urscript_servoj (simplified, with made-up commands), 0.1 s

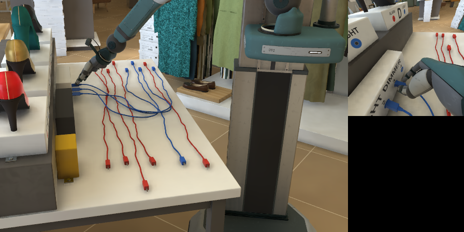R joints 103 78 61 -1 74, -79 -750 42, 47 -54 -70, -88 -37 -30, 6, tips 17 33 124, 17 62 125, 7 45 63. Torso joints 699. Base. Camera 1488 -174 628, -91 -11 -41, -13 99 2
servoj([1.8018, 1.3646, 1.0565, -0.0118, 1.2988])
rq_move(240)
set_thumb([0.017, 0.033, 0.124])
set_index([0.017, 0.062, 0.125])
set_middle([0.007, 0.045, 0.063])
set_torso([0.699])
set_base([0.000, 0.000, 0.0000])

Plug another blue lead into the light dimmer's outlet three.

servoj([1.8156, 1.2802, 1.1822, -0.0523, 1.2939])
rq_move(232)
set_thumb([0.017, 0.030, 0.124])
set_index([0.016, 0.063, 0.125])
set_middle([0.007, 0.045, 0.066])
set_base([0.000, 0.000, 0.0007])
